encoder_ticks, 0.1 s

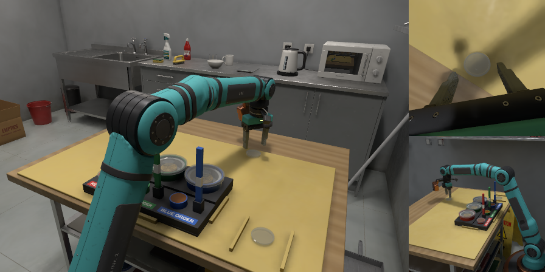R joints 17 22 76 0 82 -61, 839 -237 60, 0 0 -100, -70 72 0, 74. Camera -148 -383 527, 86 31 -41, 35 -94 2
2241,2293,2914,2050,2982,1350,74

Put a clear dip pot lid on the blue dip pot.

2241,2293,2922,2050,2974,1351,74
